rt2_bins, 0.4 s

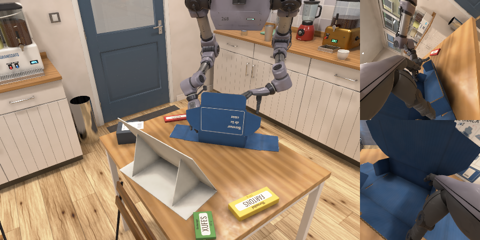R 241 -126 64, -17 41 -90, 98 17 -11, 96, tips 15 -37 107, 29 132 104, 5 133 106, -19 133 102, -45 125 81. L 160 89 138, 40 -33 -85, 0 93 -36, 96, tips 16 11 123, 26 -106 124, 5 -104 125, -15 -100 123, -39 -96 106. Base. Camera 1444 123 810, -82 -27 -51, -29 96 -4

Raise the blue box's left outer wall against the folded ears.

0 128 128 128 128 128 128 0 128 128 128 128 128 128 128 128 128 128 128 128 128 128 128 133 129 126 130 128 126 5 128 124 129 127 134 129 128 134 128 128 132 127 130 135 131 128 128 128
